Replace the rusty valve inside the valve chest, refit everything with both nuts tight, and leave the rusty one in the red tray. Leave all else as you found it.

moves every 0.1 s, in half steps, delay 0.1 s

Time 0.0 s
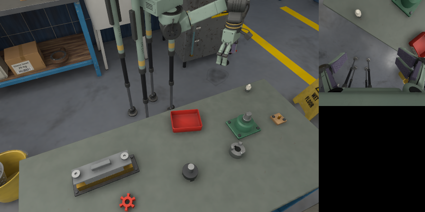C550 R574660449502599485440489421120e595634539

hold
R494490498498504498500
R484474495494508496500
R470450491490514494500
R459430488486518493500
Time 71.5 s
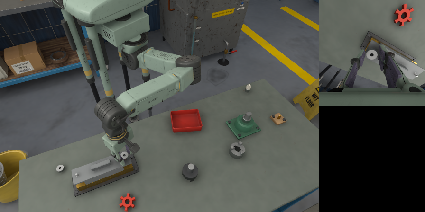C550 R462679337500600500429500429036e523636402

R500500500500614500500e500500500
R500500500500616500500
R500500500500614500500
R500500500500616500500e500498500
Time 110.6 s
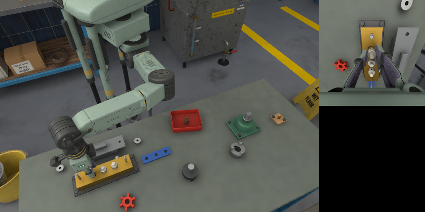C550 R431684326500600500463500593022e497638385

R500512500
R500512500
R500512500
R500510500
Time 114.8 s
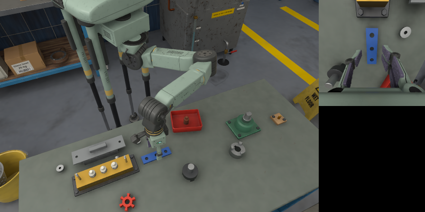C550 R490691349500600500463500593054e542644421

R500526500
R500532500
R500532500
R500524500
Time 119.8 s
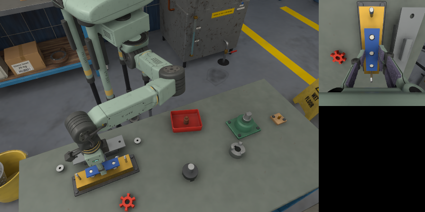C550 R441684330500600500463500593034e507638390

R500510500
hold
R500500500
hold
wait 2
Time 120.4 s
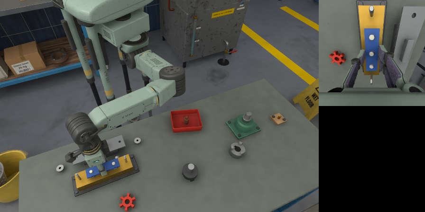C550 R441686330500600500463500593034e507638390

hold
hold
R500500500500500500516
hold
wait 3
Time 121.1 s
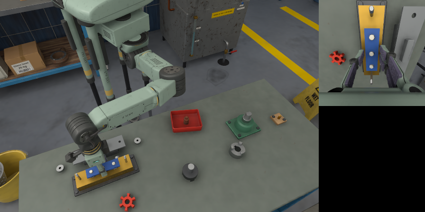C550 R441686330500600500463500593045e507638390

hold
hold
R500486500
R500468500500500500540
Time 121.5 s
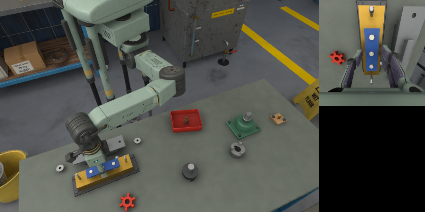C550 R441685330500600500463500593050e507638390

R500452500494486498500
R500444502486466497500
R495452516480448495500
R485472533476436497500e513472521
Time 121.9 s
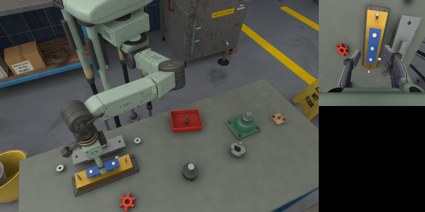C550 R441675330502600493447507585064e507632392

R482486545470430499500e519484519
R480494551468430503500e519496513
R478498553468430507500e512498509
R478502551468432511500e504492508
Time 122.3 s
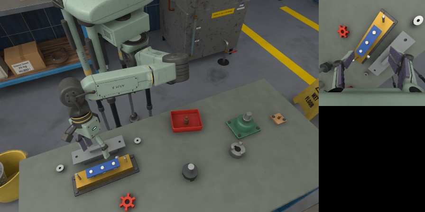C550 R437672340510596474413521544090e510628396

R480506549467432513500e502504498
R484512545465434518500e496502496
R486520535467440519500e492492500
R489524525469446519500e486488499
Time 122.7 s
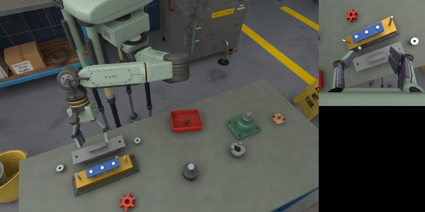C550 R433674350517588456401515492090e511627397

R495524514475458517500
R498520506483472513500
R500514502490486506500
hold
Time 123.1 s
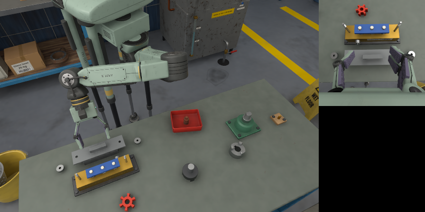C550 R432679353521582447407500463090e509626397

hold
R500516500
R500532500
R500538498
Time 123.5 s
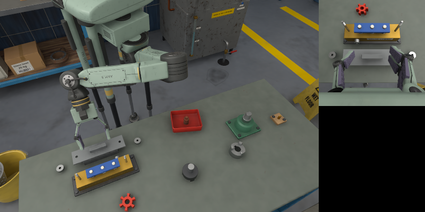C550 R432681353522582446407500463090e509626396

R500536498
R500528500
R500518502
R498508502
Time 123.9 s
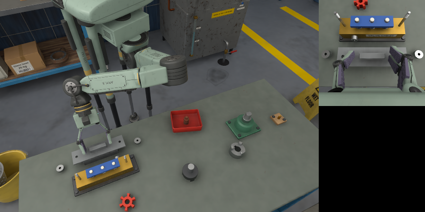C550 R432688353522582446407500463090e508629395

hold
R500500500
R500500500502498500468
hold
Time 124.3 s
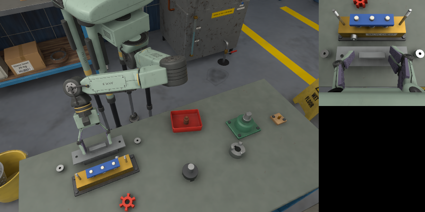C550 R432689353522582446407500463090e508630394

R500500500500500500500
hold
hold
hold
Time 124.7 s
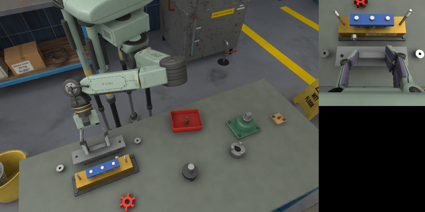C550 R432689353522582447407500462070e508630394

hold
hold
hold
hold
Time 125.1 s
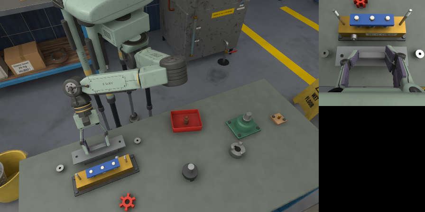C550 R432689353522582447407500463070e508630394

R500484500
R500462498
R500432498
R502412498
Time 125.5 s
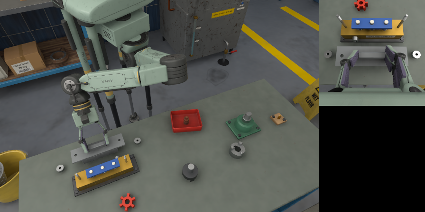C550 R432683353522582447407500463070e508628395

R509406480
R518414455
R529444427
R534476412e510516496
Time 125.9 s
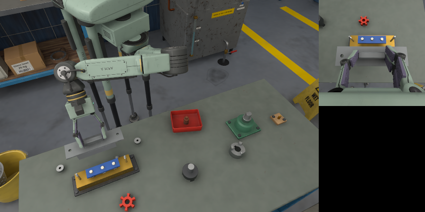C550 R435665346522582447407500463070e509622399

R532502418e510524492
R527518435
R514528463
R504534490
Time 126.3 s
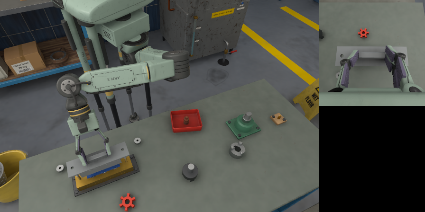C550 R441666330522582447407501462070e510625398

R498528502
R500518502
R500508502
hold
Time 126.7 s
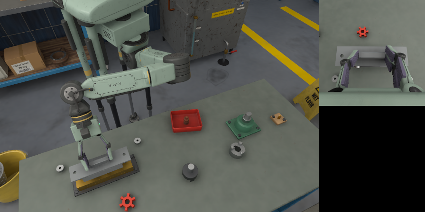C550 R441672330522582447407500462070e511628397

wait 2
R500498500
R500502500
R498506502
R498508502
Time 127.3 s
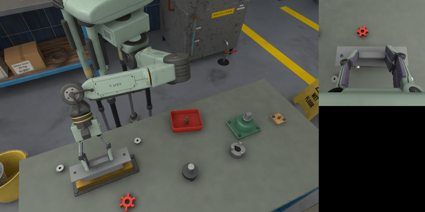C550 R441673330522582447407500462070e511628397

R500508502
R500508502
R500508502
R500508500
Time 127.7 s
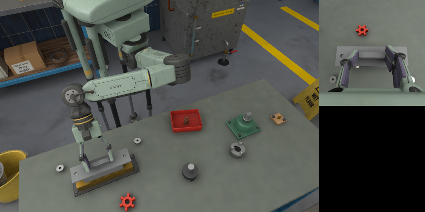C550 R441675330522582447407500462070e512629397

R500508500
R500508502
R500508502
R500508500
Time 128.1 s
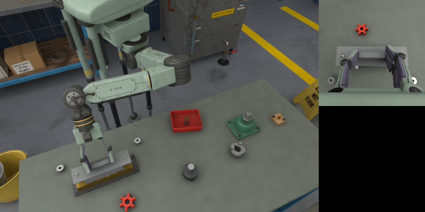C550 R441677330522582447407500463070e512630396

R500506500
R498502502
hold
R500498500
hold
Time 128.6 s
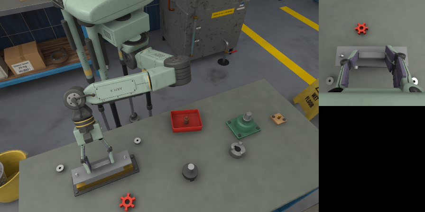C550 R441679330522582447407500462070e512631396

R500498500
hold
hold
hold
R500500500500500500518
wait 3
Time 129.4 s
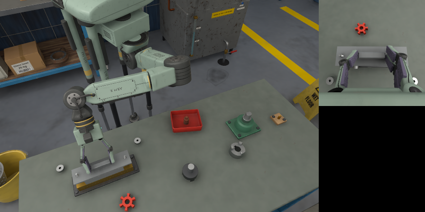C550 R441679330522582447407500463077e512631396

hold
hold
R500490500500500500460
R500470500500500500460
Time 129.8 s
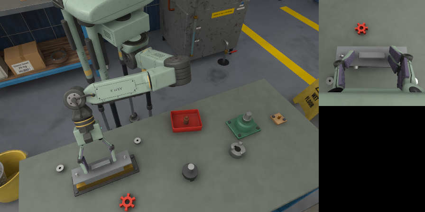C550 R441678330522582447407500463088e512631396

R486454503504494506460
R454448506511478520464
R418460508517466529500
R392480511521462529500
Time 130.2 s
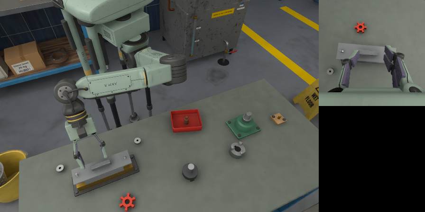C550 R435669331519587453412494453061e508628395

R378498513523460527500
R376506513521458525500
R384522511523454525500
R398552510527450527500
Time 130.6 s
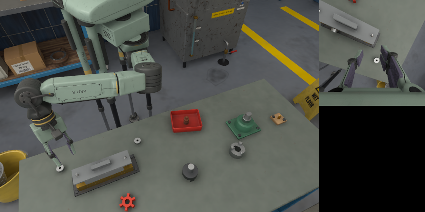C550 R409668334511596474433488426046e486629385

R430578507527452523500
R464588506525458517500
R488576503519470511500
R500552500510482508500
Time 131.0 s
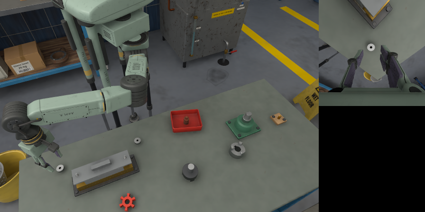C550 R395685335502600496463498407046e472639380

R502530500504490504500e508526494
R502512500502496502500
hold
hold
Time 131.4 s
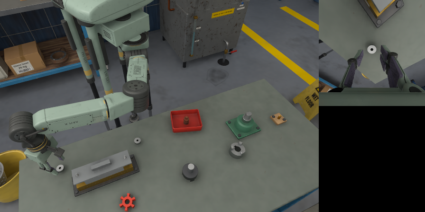C550 R396690335500600500470500405046e474645378

hold
R500514500500494500500
R500528502500488500500
R500534502500484500500
R500530500500482500500
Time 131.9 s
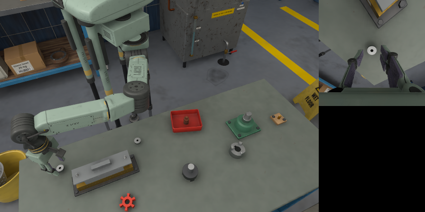C550 R396693335500600500474500404046e474646378

R500524500500486500500
R500516500500490500500
R500508500
R500502500500498500500
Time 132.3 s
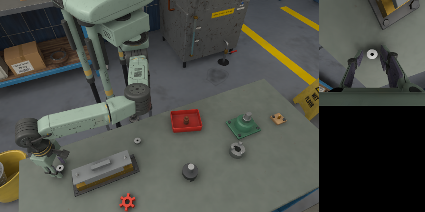C550 R396699335500600500484500401046e475648378

R500500500
R500500500500500500476
hold
hold
